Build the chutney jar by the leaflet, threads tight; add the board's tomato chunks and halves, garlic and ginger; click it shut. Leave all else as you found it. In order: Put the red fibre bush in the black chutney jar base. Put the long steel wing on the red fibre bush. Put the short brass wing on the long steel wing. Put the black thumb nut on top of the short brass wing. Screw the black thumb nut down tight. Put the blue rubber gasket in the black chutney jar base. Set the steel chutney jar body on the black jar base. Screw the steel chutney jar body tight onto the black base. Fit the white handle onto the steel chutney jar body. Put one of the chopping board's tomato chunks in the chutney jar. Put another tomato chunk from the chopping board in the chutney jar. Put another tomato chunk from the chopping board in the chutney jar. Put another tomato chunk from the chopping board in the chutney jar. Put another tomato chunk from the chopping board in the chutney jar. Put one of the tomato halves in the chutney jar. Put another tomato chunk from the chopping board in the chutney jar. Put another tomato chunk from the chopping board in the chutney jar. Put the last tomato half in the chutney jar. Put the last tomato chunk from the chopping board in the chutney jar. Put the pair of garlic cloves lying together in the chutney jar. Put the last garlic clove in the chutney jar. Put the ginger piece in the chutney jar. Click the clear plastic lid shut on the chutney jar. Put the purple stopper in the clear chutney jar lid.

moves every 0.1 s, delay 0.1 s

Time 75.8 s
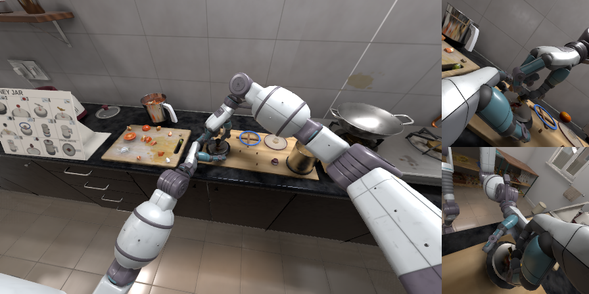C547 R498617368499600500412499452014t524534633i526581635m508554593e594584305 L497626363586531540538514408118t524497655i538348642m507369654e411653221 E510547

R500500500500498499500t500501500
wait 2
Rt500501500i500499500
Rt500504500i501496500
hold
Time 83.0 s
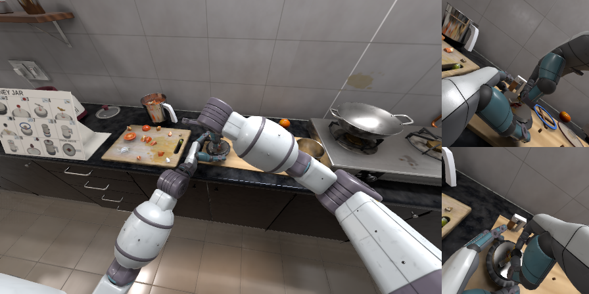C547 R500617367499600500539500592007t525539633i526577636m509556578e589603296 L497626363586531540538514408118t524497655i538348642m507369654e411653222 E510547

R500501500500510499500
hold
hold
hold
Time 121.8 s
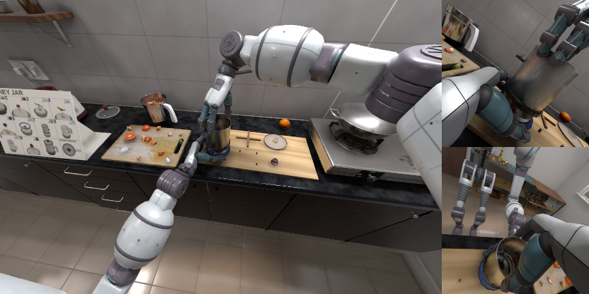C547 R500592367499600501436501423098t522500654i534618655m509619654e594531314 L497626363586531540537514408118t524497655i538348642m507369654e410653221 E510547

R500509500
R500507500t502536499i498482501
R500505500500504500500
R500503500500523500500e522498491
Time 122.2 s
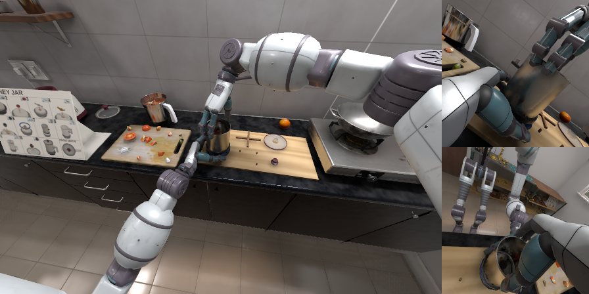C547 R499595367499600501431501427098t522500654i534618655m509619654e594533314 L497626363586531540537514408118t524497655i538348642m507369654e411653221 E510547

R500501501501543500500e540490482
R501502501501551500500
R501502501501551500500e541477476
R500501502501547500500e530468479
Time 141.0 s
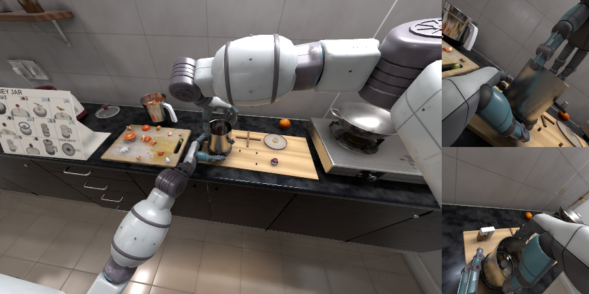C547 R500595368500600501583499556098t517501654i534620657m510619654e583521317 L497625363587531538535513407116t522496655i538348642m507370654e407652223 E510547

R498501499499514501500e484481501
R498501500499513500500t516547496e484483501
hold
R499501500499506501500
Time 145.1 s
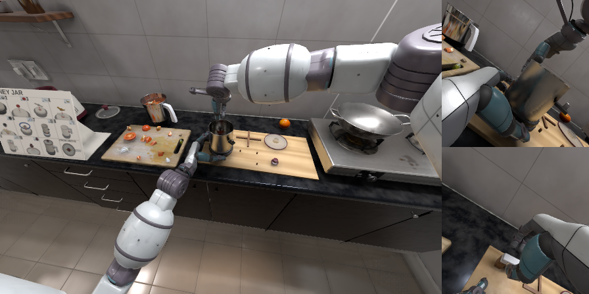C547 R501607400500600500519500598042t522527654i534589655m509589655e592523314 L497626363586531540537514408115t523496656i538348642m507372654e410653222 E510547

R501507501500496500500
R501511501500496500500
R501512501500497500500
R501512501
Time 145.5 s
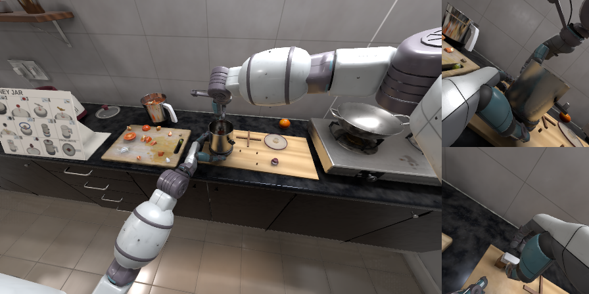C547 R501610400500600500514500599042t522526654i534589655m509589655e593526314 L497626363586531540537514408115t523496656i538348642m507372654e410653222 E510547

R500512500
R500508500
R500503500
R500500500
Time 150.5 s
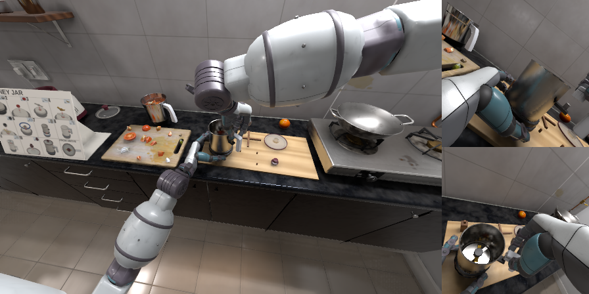C547 R515592353500600501575499566012t521542653i535574655m508575654e601506307 L497626363586531540537514408115t523496656i538348642m507372654e410653222 E510547

R500508501503501500500
R501508501
R501508501
R500507500
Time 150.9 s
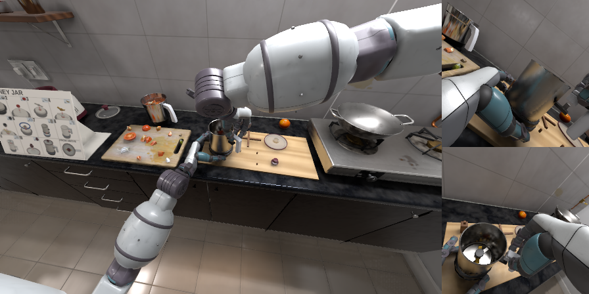C547 R515596354501600504576497566012t522542653i534574655m508575654e600508308 L497626363586531540537514408115t523496656i538348642m507372654e410653222 E510547

R500506500
R500506500
R500504500
R500502500
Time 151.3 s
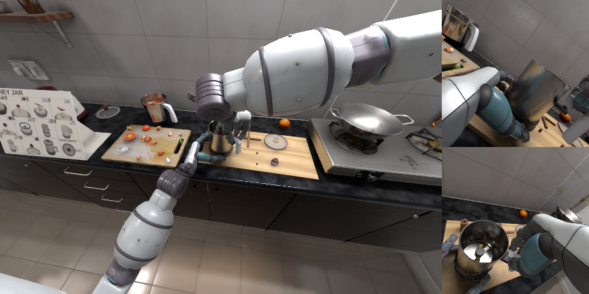C547 R515598354501600503575497566012t522542653i534574655m508575654e600510308 L497626363586531540537514408115t523496656i538348642m507372654e410653222 E510547

hold
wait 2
R500503500
R500507500
R500510500
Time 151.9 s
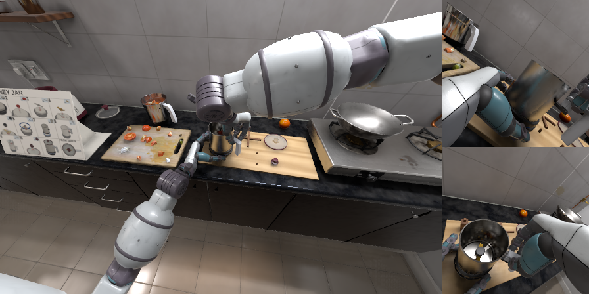C547 R515599354501600504575497566012t522542653i534574655m508575654e600510308 L497626363586531540537514408115t523496656i538348642m507372654e410653222 E510547

R500511500e497503502
R500514500
R500516500t505539482i496478491
R500517501
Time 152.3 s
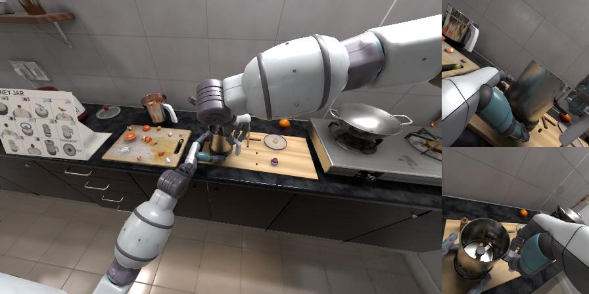C547 R516600354500600505576497565012t521542653i534574655m508574654e600511309 L497626364586531540538514408115t522495656i538348642m507371654e411653222 E510547

R499517501499500500500
R499512501
R499507501499500500500
R499502501
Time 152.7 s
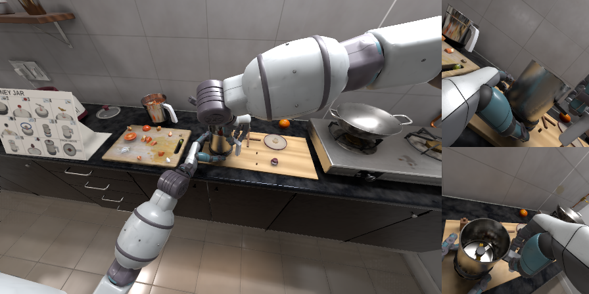C547 R516600354500600505576497565012t521542653i534574655m508574654e600511309 L497626364586531540538514408115t522495656i538348642m507371654e411653222 E510547

R499498500
R500497500
R500497499
R500497499
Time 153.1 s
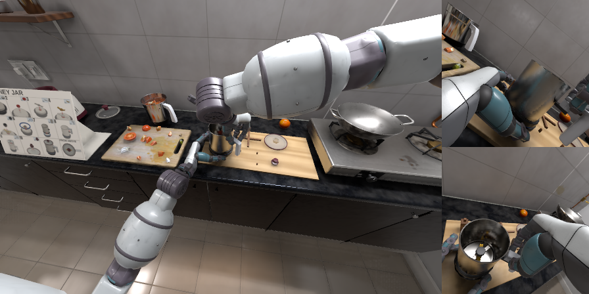C547 R515599354500600504576497565012t521541653i534574655m508574654e600511308 L497626363586531540537513408115t523495656i538348642m507372654e410653221 E510547

hold
hold
Rt503530488i497483494m500486494 Lt499483501i501491494m500516501
Rt501511497i499494498m500495498 Lt500494501i500497498m500505501
Rt500499500i500501500m499500500 Lt500501500i500501501m500499500
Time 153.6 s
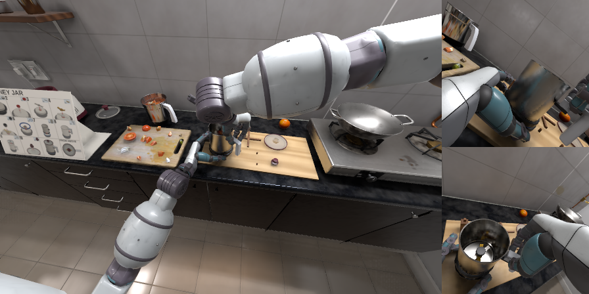C547 R515599354500600504576497565014t521540653i534574655m509575654e600511308 L497626363586531540537513408119t523497656i538344640m507371654e410653222 E510547

Rm499501500
Ri500501500 Li500501500m500499500
Rt500500499m500501500 Lt499500500i500499498m500499500
Rt500498499i500502499m500503499 Lt500501500i500496497m500497499
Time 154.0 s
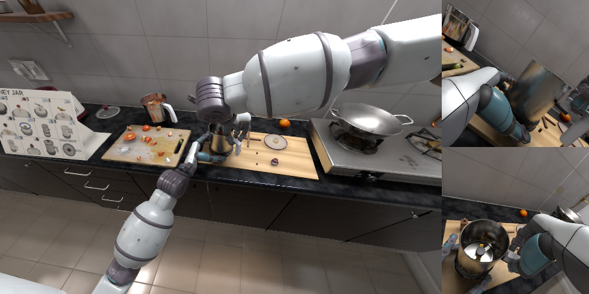C547 R515599354500600504576497565017t521539653i534576655m508577655e600510308 L497626364586531540537513408118t523498655i537349643m507370654e410653222 E510547

Rt500494499i500507499m500507499 Lt499512497i498496496m500493497
Rt500491500i499511499m501510500 Lt499524492i496497496m499491495
Rt500490501i500511500m501511501 Lt499524491i495497495m499491494
Rt500491501i500509500m501510501 Lt499516493i496500497m499495496
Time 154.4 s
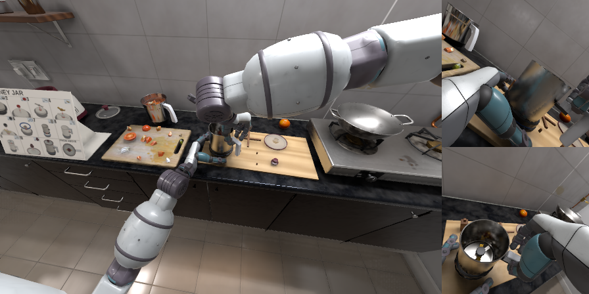C547 R515599354500600504576497565035t521531653i533586654m509586654e600510308 L497626364586531540538513408119t522518649i534347641m506361650e410653222 E510547

Rm500506500 Li497505501
Rm500502500 Li498508504
Lt500501499i499507504
R500498500 L498500499i499505503
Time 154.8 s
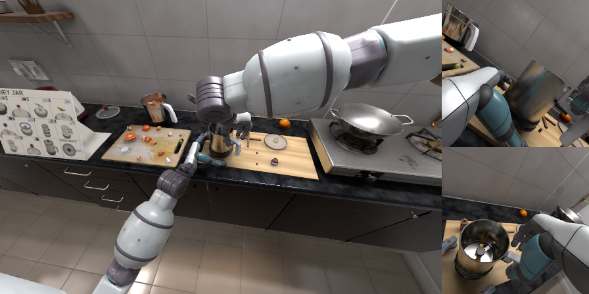C547 R515599354500600504576497565046t521525653i534591654m509591655e600510308 L497626364586531540537513408119t521525646i530354643m506359648e410653222 E510547

R501490501e502492497 L488500495i499504502
R505481503500499500500e506485493 L478500490t501500500i500503503
R519483510500495500500 L472499486t500501500i500503502
R534491517500489500500 L472496486i500502502
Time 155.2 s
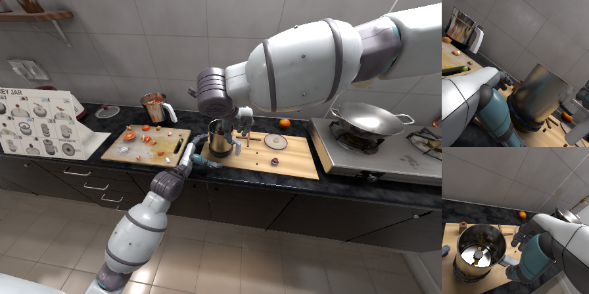C547 R521592357500600504572497569046t521525653i534591654m509591655e605506305 L488625359586531540538513408119t522525646i530358646m506359648e403650217 E510547

R547507522499479500500e552506470 L473492487i500502501
R552514526499470500500e561508461 L474484488
R554519527499465500500e562514456 L473476487
R553519526499464500500e557518455 L474473488
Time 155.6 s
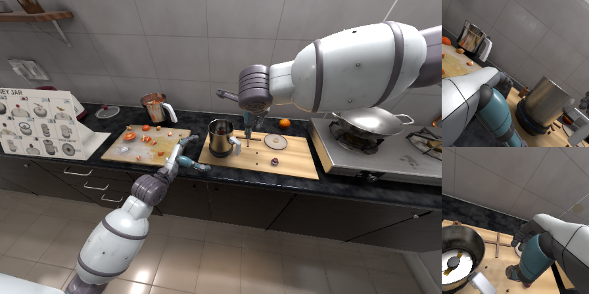C547 R539597366500600502543498590046t521525653i534591654m509591655e626509290 L477619354586531540537513408119t521525646i530359647m506359648e389644212 E510547

R552521526499464500500e551521456 L483483492
R552521526500465501500e541518460 L494494497
R550523526500470501500
R544524523500477501500 L501500501
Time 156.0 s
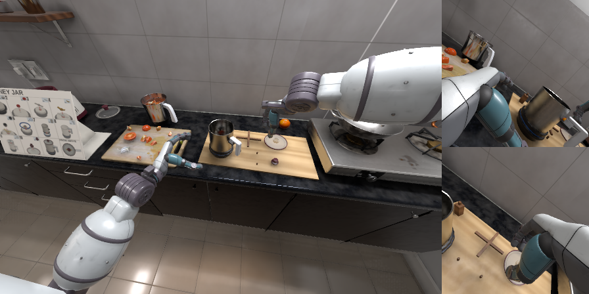C547 R563607377501600500491501600046t521525653i534591654m509591655e643516275 L473614352586531540537513408119t521525646i530359647m506359648e384641211 E510547

R533528517500487501500
R521529511e505514497
R510521505
R503509502501500500500
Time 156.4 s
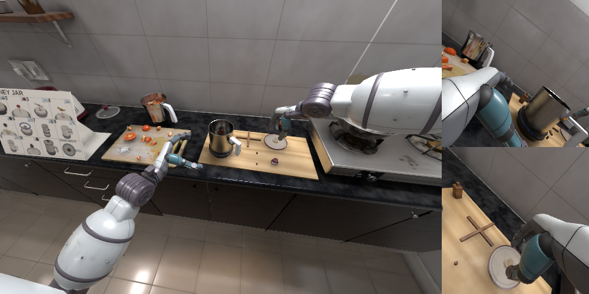C547 R571617381500600499483501599046t521525653i534591654m509591655e646522273 L473615353586531540537514408119t521525646i530359647m506359648e385641211 E510547

hold
hold
L500500500
hold
hold
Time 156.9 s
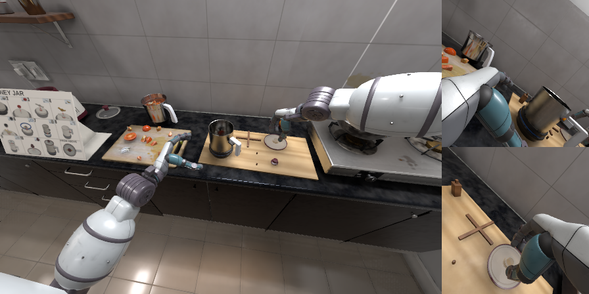C547 R571617381500600500483500599046t521525653i534591654m509591655e646523273 L473615353586531540537513408119t521525646i530359647m506359648e385641211 E510547

hold
Lt500499500i499501501m500501501
Lt500497502i497503503m500519503
Lt500494504i494507504m500561488
Lt500490506i493510505m501576463
Lt500490505i494509504m503562447
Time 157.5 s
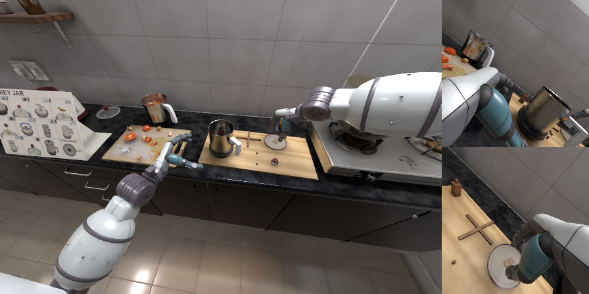C547 R571617381500600500483500599046t521525653i534591654m509591655e646523273 L473615353586531540537513408109t521520649i524365651m506416637e385641211 E510547

Lt500494503m502530457
hold
Lm501503492
Li500499500
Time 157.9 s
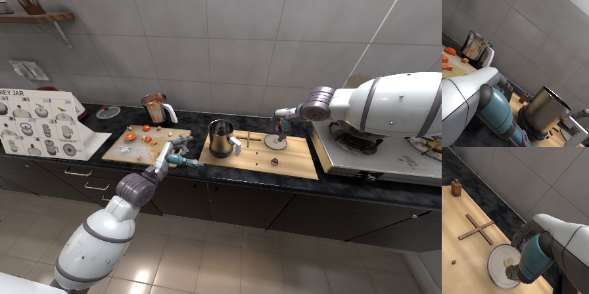C547 R571617381500600500483500599046t521525653i534591654m509591655e646523273 L473615353586531540537513408085t521514652i521372653m508446594e385641211 E510547

hold
hold
L493486502497499506500t500493502i500503501
L487473503493499513500t500489502i500506502e475490534
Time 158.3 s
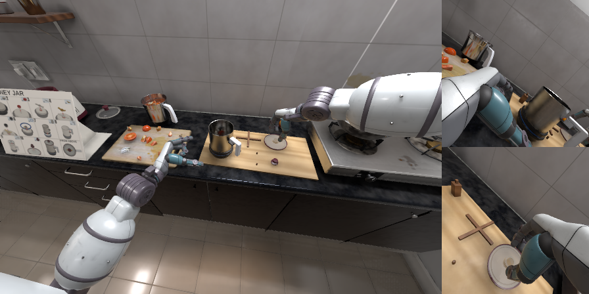C547 R571617381500600500483500599046t521525653i534591654m509591655e646523273 L472613353585534540537513408084t521513652i521371653m509446593e384641213 E510547

L484467504491500517500t500487501i500509501
L484470505491500517500t500488500i500511501
L482473505491499517500t500491499i500511500
L480481504491499518500t500491500i500510500
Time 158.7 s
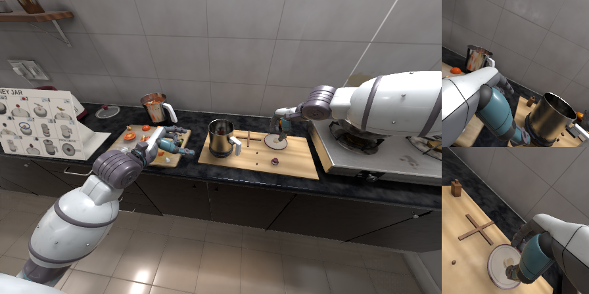C547 R571616381500600500483500599046t521525653i534591654m509591655e646522273 L465601354573558535536510407062t521497653i521385655m509446593e370630233 E510547

L478489504489500521500t500491500i500510500
L475497505488500524500t500491496i500510496
L472503506487499525500t501489489i501511491
L471507506487499525500t502490485i502510485
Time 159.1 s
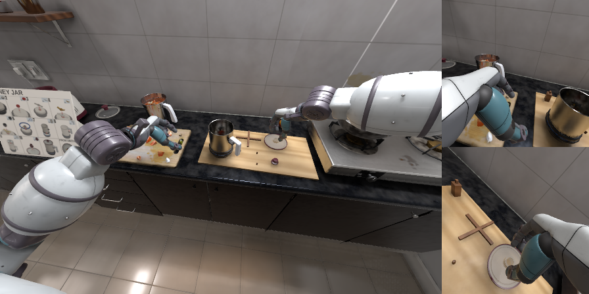C547 R571616381500600500483500599046t521525653i534591654m509591655e646522273 L453600356549583524534507406042t522485650i522399651m509446593e357613252 E510547

L471508506487500525500t502493486i503509484
L471510506487500525500t501495490i501503492
L472511506487499525500t501496494i500499501
L473513506488499524500t500498497i500501498
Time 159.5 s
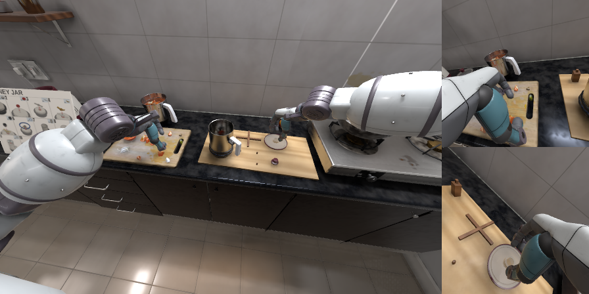C547 R571616381500600500483500599046t521525653i534591654m509591655e646522273 L439605357516598508533502406030t524476635i524406638m509446593e352599268 E510547

L476522505492499517500t501499499
L479529503496500508500e491491492
L486523500t500501500
L493511500500500501500t499500500
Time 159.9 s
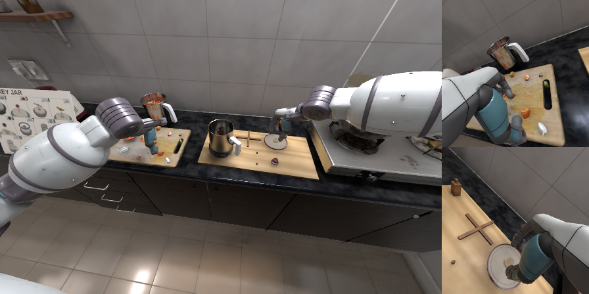C547 R571616381500600500483500599046t521525653i534591654m509591655e646522273 L429615359500600500534500406028t524476634i525408635m509446593e350594268 E510547

hold
hold
hold
hold
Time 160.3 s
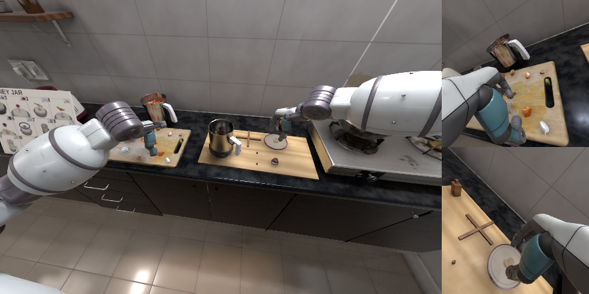C547 R571616381500600500483500599046t521525653i534591654m509591655e646522272 L429615359499600500534500406028t524475634i525408635m509446593e349594267 E510547

L502505502
L504511504
L504517504
L502519502
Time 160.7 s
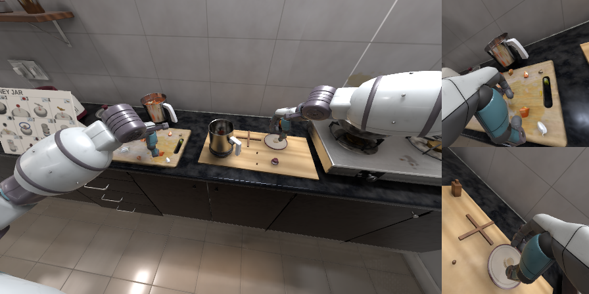C547 R571616381500600500483500599046t521525653i534591654m509591655e646522273 L430619360500600500534500406028t524475634i525408635m509446593e351597268 E510547

L500520500
L499519499
L500519499
L500518500
